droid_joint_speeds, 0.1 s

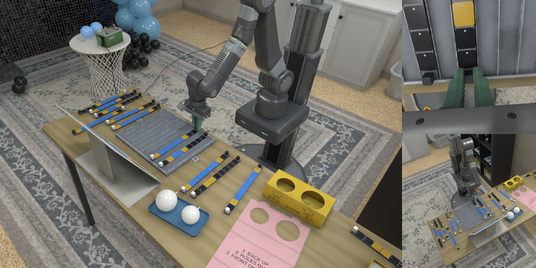R joints 9 33 106 0 41 -10, 439 -128 31, 1 0 -100, 1 -100 0, 11. Torso joints 337. Base. Camera 1175 572 841, -57 -52 -64, -69 72 2

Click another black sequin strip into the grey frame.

[0.00, 0.00, 0.00, 0.00, 0.00, 0.00, 0.77, 0.000, 0.000, 0.000, 0.00]
